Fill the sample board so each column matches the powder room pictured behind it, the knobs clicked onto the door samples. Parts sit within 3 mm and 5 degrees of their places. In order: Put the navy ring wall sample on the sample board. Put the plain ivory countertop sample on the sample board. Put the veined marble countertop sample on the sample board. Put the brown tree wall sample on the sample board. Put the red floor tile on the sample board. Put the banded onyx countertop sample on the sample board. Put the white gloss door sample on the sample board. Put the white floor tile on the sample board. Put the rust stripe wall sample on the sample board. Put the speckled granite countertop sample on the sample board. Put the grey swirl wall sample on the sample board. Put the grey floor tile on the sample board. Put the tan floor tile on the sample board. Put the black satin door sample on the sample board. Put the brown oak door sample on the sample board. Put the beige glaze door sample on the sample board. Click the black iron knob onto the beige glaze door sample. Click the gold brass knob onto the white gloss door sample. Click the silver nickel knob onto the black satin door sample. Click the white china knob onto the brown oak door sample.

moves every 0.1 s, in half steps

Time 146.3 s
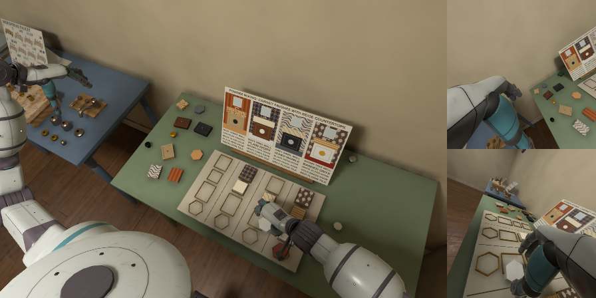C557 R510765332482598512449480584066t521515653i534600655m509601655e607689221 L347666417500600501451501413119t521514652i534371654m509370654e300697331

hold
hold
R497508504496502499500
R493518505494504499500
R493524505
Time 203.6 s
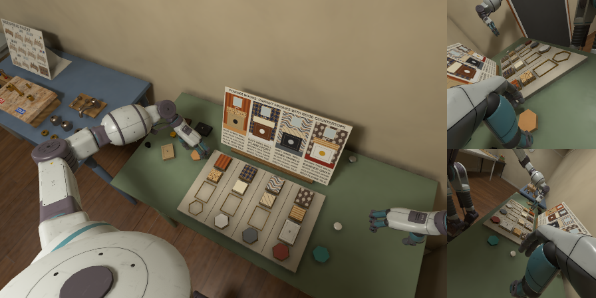C557 R604735311501600500416501554071t522512653i534603655m509603654e607664193 L434774420501600499414501550070t521488653i534397655m509397655e331689369

hold
L502514498500498500500
L502528498500496500500
L500534498
L500526500502498500500
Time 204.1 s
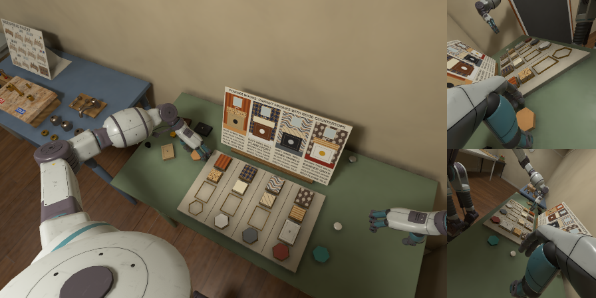C557 R604735311501600500416501554071t522512653i534603655m509603654e607664193 L435779420501600500413501549070t521488653i534397655m509397655e332691368

L498516500
hold
hold
hold
L500502500t500496500i500501500m500502500
Lt500493500i500505500m500505500
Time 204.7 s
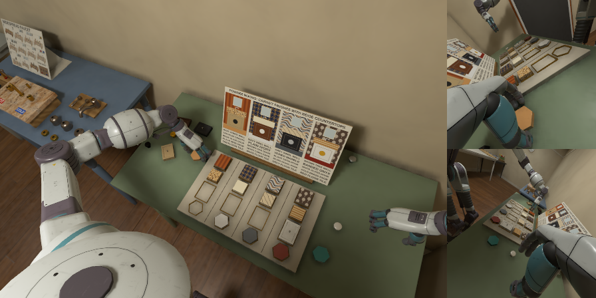C557 R604735311501600500416501554071t522512653i534603655m509603654e607664193 L435780420500600500413500548069t522487653i534397655m509397655e332692368

L502502500t500490500i500508500m500509500
Lt500489500i500510500m500510500
Lt500490500i500511500m500511500
Lt500504500i500506500m500501500
Lt500495499i499503499m499503499
